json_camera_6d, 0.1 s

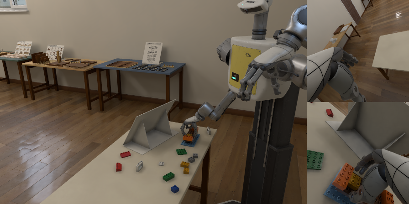R 253 229 1824, 2 94 34, -92 -12 37, 56, tips 13 15 134, 26 87 136, 7 87 135, -11 43 71. L 322 -29 786, 2 94 35, 95 -12 29, 104, tips 9 10 133, 25 -112 135, 6 -113 135, -11 -113 131. Base. Camera 917, -2 -94 -34
{"right": {"position": [0.253, 0.229, 1.824], "rotation": [-0.388, 0.322, -0.864, -0.922, -0.119, 0.370], "gripper": 0.056, "thumb": [0.013, 0.015, 0.134], "index": [0.026, 0.087, 0.136], "middle": [0.007, 0.087, 0.135], "ring": [-0.011, 0.043, 0.071]}, "left": {"position": [0.322, -0.029, 0.786], "rotation": [-0.318, -0.324, 0.891, 0.948, -0.124, 0.293], "gripper": 0.104, "thumb": [0.009, 0.010, 0.133], "index": [0.025, -0.112, 0.135], "middle": [0.006, -0.113, 0.135], "ring": [-0.011, -0.113, 0.131]}, "base": [0.000, 0.000, 0.000]}

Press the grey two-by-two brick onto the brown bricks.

{"right": {"position": [0.253, 0.226, 1.822], "rotation": [-0.392, 0.322, -0.862, -0.920, -0.120, 0.373], "gripper": 0.056, "thumb": [0.013, 0.015, 0.134], "index": [0.026, 0.087, 0.136], "middle": [0.007, 0.087, 0.135], "ring": [-0.011, 0.044, 0.071]}, "left": {"position": [0.322, -0.029, 0.786], "rotation": [-0.318, -0.324, 0.891, 0.948, -0.124, 0.293], "gripper": 0.104, "thumb": [0.009, 0.010, 0.133], "index": [0.025, -0.112, 0.135], "middle": [0.006, -0.113, 0.135], "ring": [-0.011, -0.113, 0.131]}, "base": [0.000, 0.000, 0.000]}
